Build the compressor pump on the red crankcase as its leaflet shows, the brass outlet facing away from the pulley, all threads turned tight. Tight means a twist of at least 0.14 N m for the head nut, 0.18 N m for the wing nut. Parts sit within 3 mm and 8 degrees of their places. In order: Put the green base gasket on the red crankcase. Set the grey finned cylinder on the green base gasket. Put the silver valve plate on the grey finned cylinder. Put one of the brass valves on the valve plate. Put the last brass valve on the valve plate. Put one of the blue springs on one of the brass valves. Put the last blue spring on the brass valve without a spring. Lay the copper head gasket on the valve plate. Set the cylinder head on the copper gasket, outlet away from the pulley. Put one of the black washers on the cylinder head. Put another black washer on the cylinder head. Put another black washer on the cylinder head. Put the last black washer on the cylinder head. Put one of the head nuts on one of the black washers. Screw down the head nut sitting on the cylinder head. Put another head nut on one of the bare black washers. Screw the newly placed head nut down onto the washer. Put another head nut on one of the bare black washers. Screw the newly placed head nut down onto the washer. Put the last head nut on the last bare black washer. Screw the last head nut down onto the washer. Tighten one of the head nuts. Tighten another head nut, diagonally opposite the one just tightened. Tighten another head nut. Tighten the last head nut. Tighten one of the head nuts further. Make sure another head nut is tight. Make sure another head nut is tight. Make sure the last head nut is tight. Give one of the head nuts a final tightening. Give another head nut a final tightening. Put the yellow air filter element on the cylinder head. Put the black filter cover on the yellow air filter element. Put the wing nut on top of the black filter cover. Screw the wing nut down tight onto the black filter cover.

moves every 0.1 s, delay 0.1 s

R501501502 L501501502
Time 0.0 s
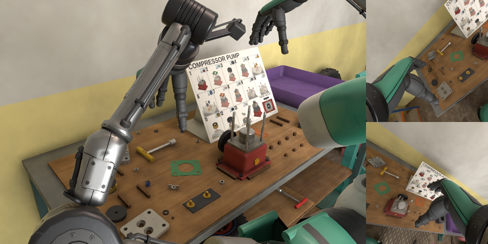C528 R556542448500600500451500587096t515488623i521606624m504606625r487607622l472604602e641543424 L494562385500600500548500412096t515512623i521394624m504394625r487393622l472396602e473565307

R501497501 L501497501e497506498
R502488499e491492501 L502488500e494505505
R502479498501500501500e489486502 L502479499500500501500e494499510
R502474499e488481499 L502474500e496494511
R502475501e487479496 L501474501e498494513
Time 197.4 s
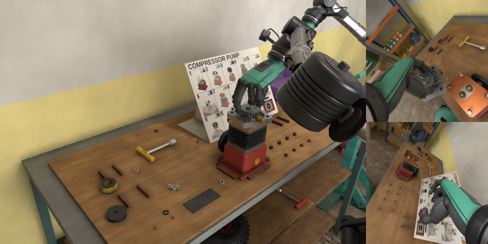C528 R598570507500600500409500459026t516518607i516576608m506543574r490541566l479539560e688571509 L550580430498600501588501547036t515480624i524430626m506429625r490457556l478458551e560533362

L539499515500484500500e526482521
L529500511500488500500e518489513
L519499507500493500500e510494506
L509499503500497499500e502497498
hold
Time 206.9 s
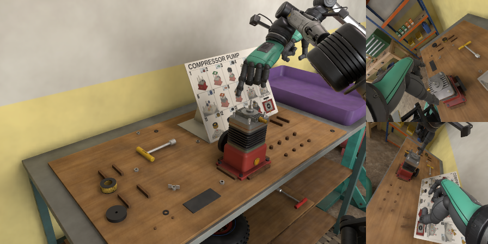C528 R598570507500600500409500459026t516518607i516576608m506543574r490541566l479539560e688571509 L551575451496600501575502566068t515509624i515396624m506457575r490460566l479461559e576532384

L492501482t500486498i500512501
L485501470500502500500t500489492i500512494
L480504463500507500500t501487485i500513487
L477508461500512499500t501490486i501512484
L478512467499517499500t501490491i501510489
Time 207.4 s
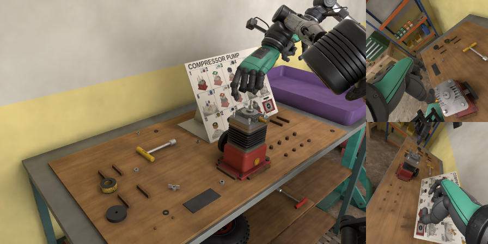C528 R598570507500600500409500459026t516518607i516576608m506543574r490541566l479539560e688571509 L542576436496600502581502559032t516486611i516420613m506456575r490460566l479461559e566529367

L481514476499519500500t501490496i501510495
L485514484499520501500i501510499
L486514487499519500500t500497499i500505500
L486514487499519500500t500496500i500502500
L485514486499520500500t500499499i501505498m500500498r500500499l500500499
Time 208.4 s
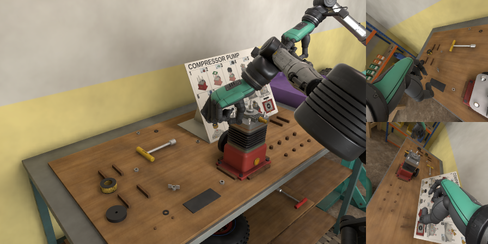C528 R598570507500600500409500459026t516518607i516576608m506543574r490541566l479539560e688571509 L525590419498600502600502494007t517470605i518439606m506457573r490460565l479461558e554538332

L485514486500520500500t500502501i499495502r500500501l500500501
L486514487500520500500
L486514487500519500500
L487514488500519500500e501520470
L487514489500520500500e502520472
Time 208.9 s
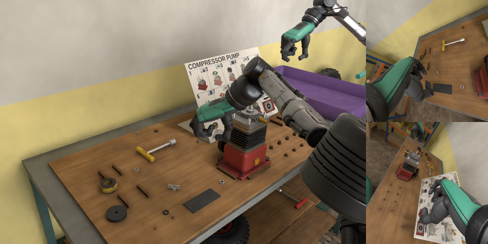C528 R598570507500600500409500459026t516518607i516576608m506543574r490541566l479539560e688571509 L518597412499600502592502460012t517472606i517434608m506457574r490460566l478461559e553547317

L488514491500520501500e503518475
L488514491500520501500
L489513493500520500500
L489514493500520500500
L489514494500519500500
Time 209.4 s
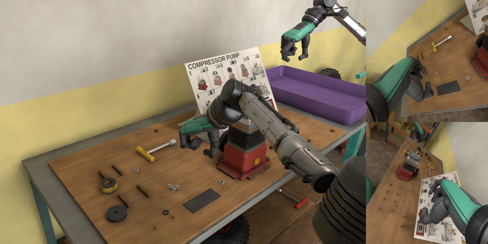C528 R598570507500600500409500459026t516518607i516576608m506543574r490541566l479539560e688571509 L511604408500600502572502431012t517472606i517434608m506457574r490460566l478461559e553555308

L489514493500519500500
L490514494500520500500
L490514493500520501500
L490514494500520501500
L490514494500520500500
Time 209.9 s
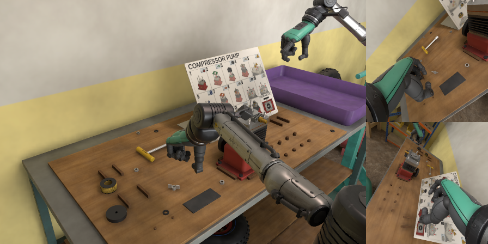C528 R598570507500600500409500459026t516518607i516576608m506543574r490541566l479539560e688571509 L505610404500600502545502411012t517472606i517434608m506457574r490460566l478461559e553562306

L490514494500520500500
L490514494500520500500e495509506
L489514494500520501500e495510507
L489513494500520501500
L490514493499521501500
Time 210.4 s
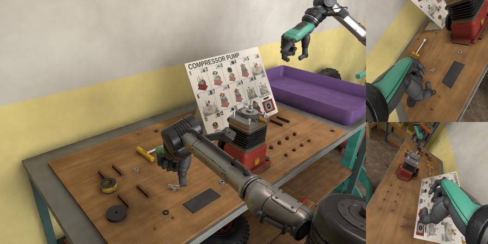C528 R598570507500600500409500459026t516518607i516576608m506543574r490541566l479539560e688571509 L499617401500600502511502401012t517472606i517434608m506457574r490460566l478461559e550567309

L490514493499521500500
L490514494500520500500
L490514494500520500500
L491515494500519501500
L492518495500517501500
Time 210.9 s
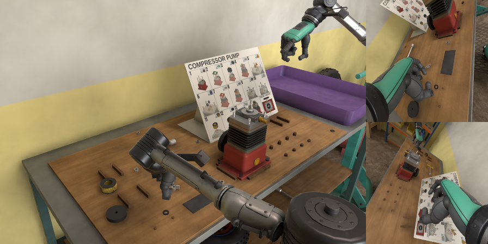C528 R598570507500600500409500459026t516518607i516576608m506543574r490541566l479539560e688571509 L493624397501600502476502403012t517472606i517434608m506457574r490460566l478461559e546573318

L494520496499512501500
L498519498499506500500
L501513500
L502506500e499501504
hold
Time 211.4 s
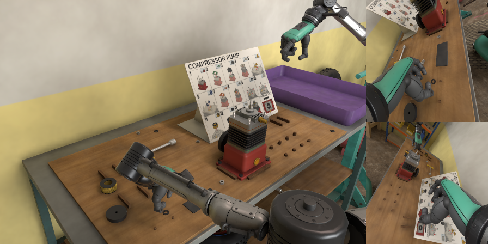C528 R598570507500600500409500459026t516518607i516576608m506543574r490541566l479539560e688571509 L491632396501600502466502406012t517472606i517434608m506457574r490460566l478461559e544576322

L502500500500500501500
hold
hold
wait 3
L502499500
L502499499
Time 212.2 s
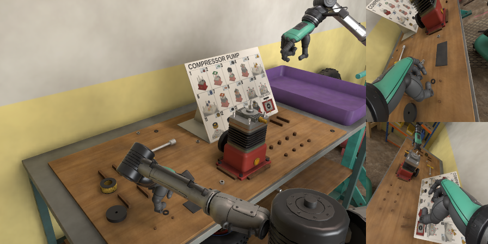C528 R598570507500600500409500459026t516518607i516576608m506543574r490541566l479539560e688571509 L491632396500600502466502406012t517472606i517434608m506457574r490460566l478461559e544575322

hold
hold
hold
L502505501
L502511501
L502517500
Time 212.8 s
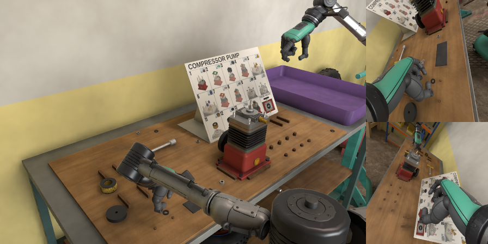C528 R598570507500600500409500459026t516518607i516576608m506543574r490541566l479539560e688571509 L491633396500600502466502406012t517472606i517434608m506457574r490460566l478461559e544576322

L502519500
L502517500
L502511501500500500500
hold
hold
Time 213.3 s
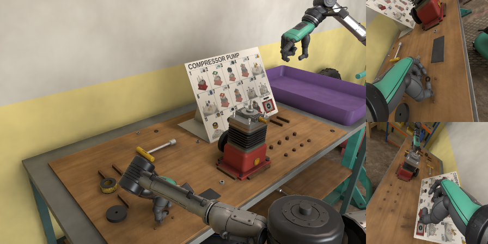C528 R598570507500600500409500459026t516518607i516576608m506543574r490541566l479539560e688571509 L491640396501600502466502406012t517472606i517434608m506457574r490460566l478461559e544579323

L502500500
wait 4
L502501500
L502502500
hold
L502502501
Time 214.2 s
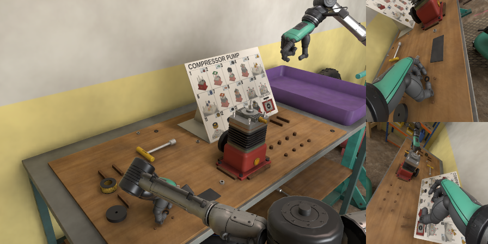C528 R598570507500600500409500459026t516518607i516576608m506543574r490541566l479539560e688571509 L491641396501600502466502406012t517472606i517434607m506457574r490460566l478461559e544580323

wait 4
Lt500500501
hold
hold
hold
Lt500497500i500503501
Lt500495500i500504500
Li500505500
Li500505500
L502501499i500505500
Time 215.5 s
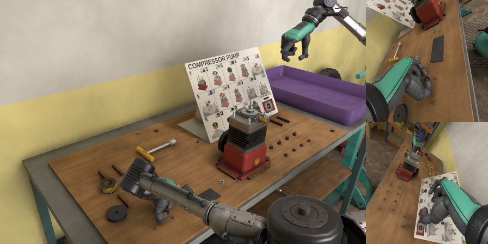C528 R598570507500600500409500459026t516518607i516576608m506543574r490541566l479539560e688571509 L491641396501600502466502406005t517468606i518438608m506457574r490460566l478461559e544580323

Lt500499500i500505500
Lt500502500i500501500
L501502500t501499499i501502499m500500499r500500499l501500499
Lt501497498i501503498m500500497r500500497l501500497
Lt501495498i501505498
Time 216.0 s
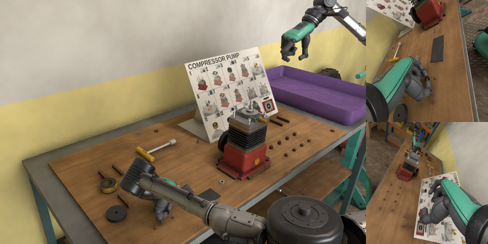C528 R598570507500600500409500459026t516518607i516576608m506543574r490541566l479539560e688571509 L491641396501600502466502406004t518468606i519440608m506457574r490460565l479461559e544580323

Lt500496498m500500497r500500497l501500497
Lm500500497r500500497
Lm500500497l501499498
Lm500500497r500500497l500500498
hold
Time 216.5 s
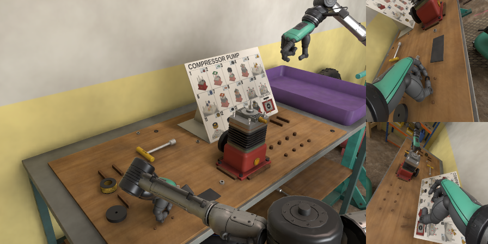C528 R598570507500600500409500459026t516518607i516576608m506543574r490541566l479539560e688571509 L491641396501600502466502406004t518467606i519440608m506457568r490460560l479461554e544580323

Lm500500497r500499497l500500498
hold
L502500500m500500497l500499499
Lm500499498r499499499l500499499
L502500500
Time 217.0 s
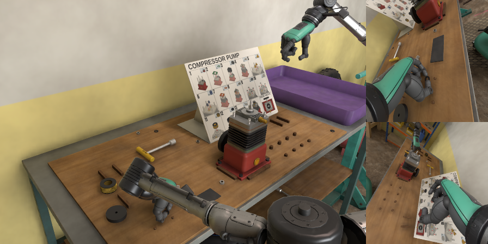C528 R598570507500600500409500459026t516518607i516576608m506543574r490541566l479539560e688571509 L491641396501600502466502406004t518467606i519440608m506456564r490459557l479460552e544580323

L502498500
L502496500m500499499r500499499l500499499
L502491500
L502487500
L508480505500496500500
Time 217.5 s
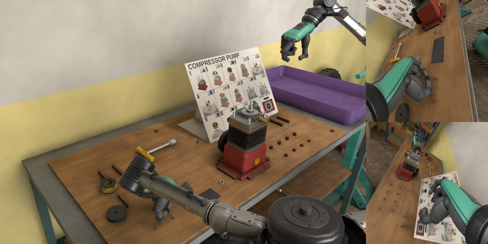C528 R598570507500600500409500459026t516518607i516576608m506543574r490541566l479539560e688571509 L491638396501600502466502406005t518467606i519440608m506455563r490458556l478459551e544578322

L518475512500490500500
L527472518500485500500
L532473522500482500500e507484480
L535474524500480500500e507482483
L535474525500479500500
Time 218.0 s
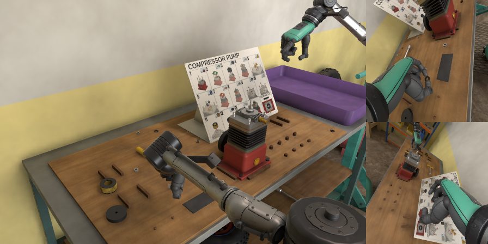C528 R598570507500600500409500459026t516518607i516576608m506543574r490541566l479539560e688571509 L503625404500600501490501400005t518467606i519440608m506455563r490458556l478459551e548571313

L535474526500479500500
L535474526500479500500
L536474525501479500500
L536474525501479500500e504477505
L535474526500479499500
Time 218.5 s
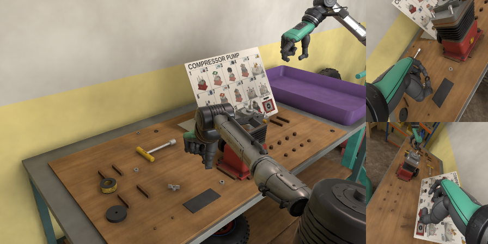C528 R598570507500600500409500459026t516518607i516576608m506543574r490541566l479539560e688571509 L520611417499600502526502404005t518467606i519440608m506455563r490458556l478459551e550560312

L535473526500479500500
L535474526500479500500
L535474526500479500500
L535474526501479500500e505472526
L536474525501479500500e508470529
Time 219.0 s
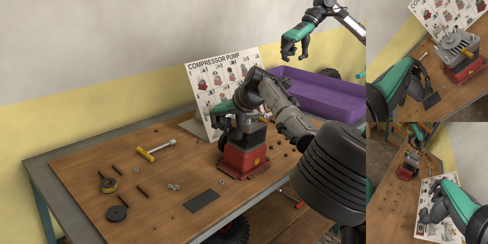C528 R598570507500600500409500459026t516518607i516576608m506543574r490541566l479539560e688571509 L537598429499600501559502419005t518467606i519440608m506455563r490458556l478459551e551545324

L533476524500480500500e509473529
L530479522500482500500e509478528
L522490516500487500500e507486520
L513503509500493500500
L506509503
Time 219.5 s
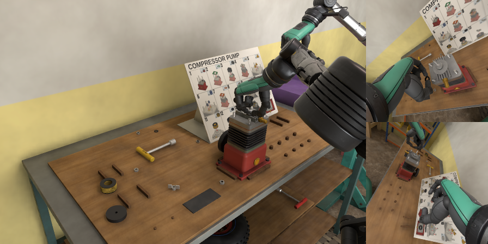C528 R598570507500600500409500459026t516518607i516576608m506543574r490541566l479539560e688571509 L549590438499600501578502437005t518467606i519440608m506455563r490458556l478459551e555534339

hold
hold
hold
hold
L501501501
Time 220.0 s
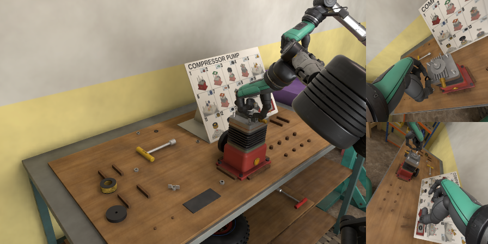C528 R598570507500600500409500459026t516518607i516576608m506543574r490541566l479539560e688571509 L549592438499600501578502437005t518467606i519440608m506455563r490458556l478459551e555535339

hold
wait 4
L501501502
hold
hold
hold
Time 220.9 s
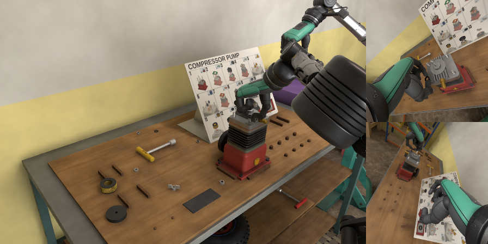C528 R598570507500600500409500459026t516518607i516576608m506543574r490541566l479539560e688571509 L549592439499600501578502437005t518467606i519440608m506455563r490458556l478459551e555535340

L501502502500499500500
L501503503
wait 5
L502501501
hold
hold
L502501500
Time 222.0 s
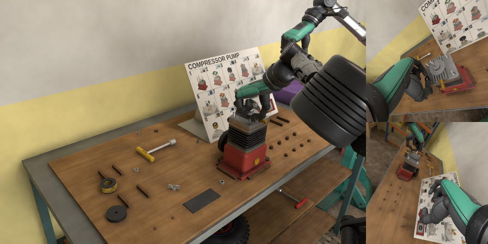C528 R598570507500600500409500459026t516518607i516576608m506543574r490541566l479539560e688571509 L549593439499600501578501438005t518467606i519440608m506455563r490458556l478459551e555535341

L502503500
L502504500
L502505500
L501505500
L501506500
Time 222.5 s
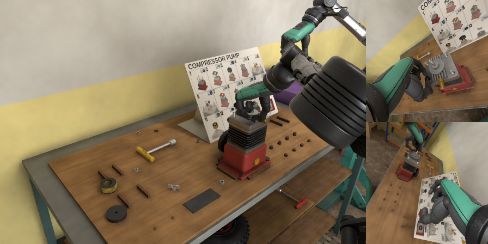C528 R598570507500600500409500459026t516518607i516576608m506543574r490541566l479539560e688571509 L549594439499600501579501438005t518467606i519440608m506455563r490458556l478459551e554536340

L502506501
L502506501
L502505501
L501505501t499497499i501506497r500499500
L501504501
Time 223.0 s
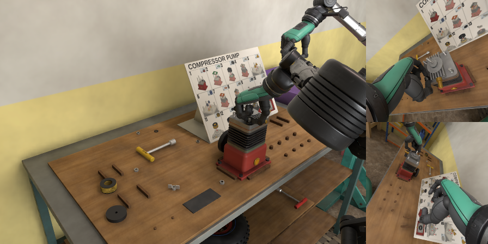C528 R598570507500600500409500459026t516518607i516576608m506543574r490541566l479539560e688571509 L549597439499600501578501438005t518467606i519440608m506455563r490458556l478459551e554537341

hold
hold
Li501504498
Lt500499499i500501499
Lt500501500i500499500
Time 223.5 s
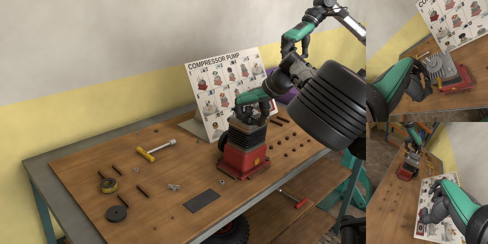C528 R598570507500600500409500459026t516518607i516576608m506543574r490541566l479539560e688571509 L549597439499600501578501438005t517468607i519441608m506455563r490457556l478459551e554537341

Lt500502500
Lt500503501i500498500
Lt500505500i499494500m500501504r500501502l500501502
Lt500504501l500501503
Lt500503500
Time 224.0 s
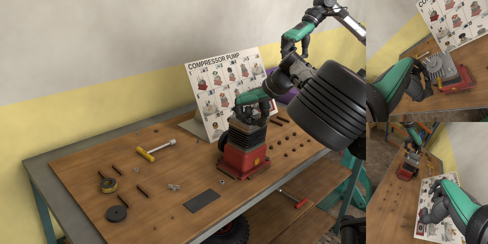C528 R598570507500600500409500459026t516518607i516576608m506543574r490541566l479539560e688571509 L549598439499600501578501438012t517473607i518435608m506456566r490458558l478460553e554537341

Lt500500499m500501504r500500502
Lt500499499m500501505l500500502
Lm500500506r500503504
L502497501r500503504
L502493501l501500502
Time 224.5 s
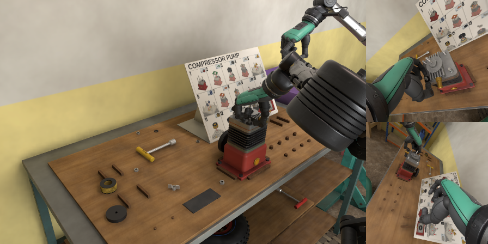C528 R598570507500600500409500459026t516518607i516576608m506543574r490541566l479539560e688571509 L549597439499600501578501438012t517472606i518434608m506456573r490461562l478460555e554537341

L502487500m500500501r500500502
L501483500m500500501r500500502
L501484501l500500502e503496491
L502489501r500499501
L502495501r500499501
